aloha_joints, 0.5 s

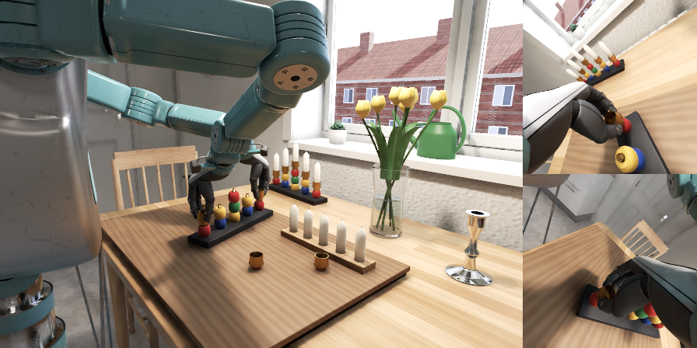R joints 95 28 -120 108 85 -24 -13, 381 -17 97, 0 0 -100, 0 100 0, 23, tips 16 30 123, 24 67 125, 6 68 125. L joints 74 7 -87 67 31 -82 93, 602 54 97, 1 0 -100, -89 -45 -1, 21, tips 16 -30 124, 23 -66 125, 5 -65 125. Torso joints 303. Base. Camera 19 -706 374, 60 77 -23, 79 -62 0
[1.293, 0.115, -1.511, 1.162, 0.534, -1.425, 1.626, 0.22, 0.016, -0.030, 0.124, 0.023, -0.066, 0.125, 0.005, -0.065, 0.125, 1.652, 0.481, -2.101, 1.877, 1.489, -0.421, -0.219, 0.24, 0.016, 0.030, 0.123, 0.024, 0.067, 0.125, 0.006, 0.068, 0.125, 0.303, 0.000, 0.000, 0.000]

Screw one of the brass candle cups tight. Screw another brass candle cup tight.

[1.315, 0.322, -1.542, 1.316, 0.696, -0.984, 1.010, 0.06, 0.016, -0.046, 0.119, 0.023, -0.059, 0.123, 0.006, -0.058, 0.122, 1.329, 0.572, -1.793, 2.096, 0.573, -0.928, 0.919, 0.07, 0.016, 0.042, 0.120, 0.023, 0.059, 0.123, 0.006, 0.060, 0.122, 0.303, 0.000, 0.000, 0.000]
